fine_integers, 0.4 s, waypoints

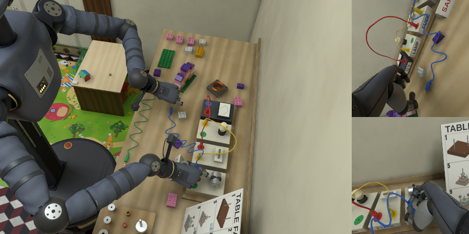R 683 -141 85, 29 61 -73, 90 -43 0, 2, tips 17 34 106, 20 58 108, 7 45 62, -10 43 55, -22 42 50. L 538 158 73, 11 49 -86, -97 22 0, 15, tips 17 -26 108, 17 -68 108, 7 -44 72, -10 -39 65, -22 -41 57. Base. Camera 644 -663 1104, -6 58 -81, 99 15 4
68300,-14083,8500,-22056,-13964,-8622,208,1733,3438,10633,1952,5754,10827,673,4539,6204,-971,4287,5535,-2201,4240,5015,53801,15799,7335,-16769,21051,4564,1537,1724,-2580,10781,1707,-6835,10821,665,-4398,7206,-972,-3934,6486,-2177,-4054,5745,0,0,0

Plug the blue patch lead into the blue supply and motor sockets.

68298,-14066,8509,-22053,-13968,-8623,0,1870,4538,10040,2082,4653,10096,674,4536,6168,-1000,4366,5466,-2237,4259,4989,53718,15820,5743,-21370,17091,5990,1545,1725,-2564,10600,1714,-6762,10721,569,-4316,7441,-975,-3953,6531,-2080,-3854,5968,-7,0,-2
